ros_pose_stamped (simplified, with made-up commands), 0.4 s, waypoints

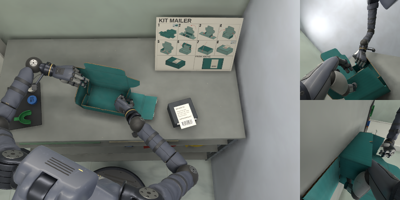R 548 13 33, 88 5 -48, -10 99 -8, 0, tips 21 35 106, 19 49 109, 7 45 63, -10 42 56, -22 42 50. L 514 224 136, 5 -56 -83, -6 83 -56, 38, tips 15 -20 124, 24 -73 125, 6 -73 125, -10 -40 66, -21 -39 60. Base. Camera 80 -228 1314, 35 9 -93, 26 -96 1
right_pose: {position: {x: 0.5480, y: 0.0127, z: 0.0334}, orientation: {x: -0.062, y: 0.857, z: -0.011, w: 0.512}}
right_gripper: {position: 0.0000}
right_thumb: {thumb_x: 0.0206, thumb_y: 0.0352, thumb_z: 0.1059}
right_index: {index_x: 0.0194, index_y: 0.0488, index_z: 0.1085}
right_middle: {middle_x: 0.0066, middle_y: 0.0453, middle_z: 0.0626}
right_ring: {ring_x: -0.0100, ring_y: 0.0425, ring_z: 0.0557}
right_little: {little_x: -0.0219, little_y: 0.0420, little_z: 0.0505}
left_pose: {position: {x: 0.5143, y: 0.2243, z: 0.1359}, orientation: {x: -0.038, y: 0.956, z: -0.292, w: 0.014}}
left_gripper: {position: 0.0380}
left_thumb: {thumb_x: 0.0153, thumb_y: -0.0199, thumb_z: 0.1241}
left_index: {index_x: 0.0235, index_y: -0.0728, index_z: 0.1255}
left_middle: {middle_x: 0.0062, middle_y: -0.0729, middle_z: 0.1251}
left_ring: {ring_x: -0.0101, ring_y: -0.0404, ring_z: 0.0660}
left_little: {little_x: -0.0213, little_y: -0.0391, little_z: 0.0597}
base: {forward: 0.0000, left: 0.0000, turn_left: 0.000}

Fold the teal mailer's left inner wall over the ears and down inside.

right_pose: {position: {x: 0.5493, y: 0.0111, z: 0.0202}, orientation: {x: -0.064, y: 0.851, z: -0.010, w: 0.521}}
right_thumb: {thumb_x: 0.0200, thumb_y: 0.0533, thumb_z: 0.0946}
right_index: {index_x: 0.0241, index_y: 0.0292, index_z: 0.0904}
right_middle: {middle_x: 0.0066, middle_y: 0.0445, middle_z: 0.0629}
right_ring: {ring_x: -0.0103, ring_y: 0.0419, ring_z: 0.0560}
right_little: {little_x: -0.0210, little_y: 0.0407, little_z: 0.0516}
left_pose: {position: {x: 0.5192, y: 0.1636, z: 0.1314}, orientation: {x: -0.037, y: 0.939, z: -0.340, w: 0.017}}
left_gripper: {position: 0.0351}
left_thumb: {thumb_x: 0.0153, thumb_y: -0.0229, thumb_z: 0.1241}
left_middle: {middle_x: 0.0061, middle_y: -0.0733, middle_z: 0.1256}
left_ring: {ring_x: -0.0102, ring_y: -0.0404, ring_z: 0.0657}
left_little: {little_x: -0.0209, little_y: -0.0392, little_z: 0.0588}
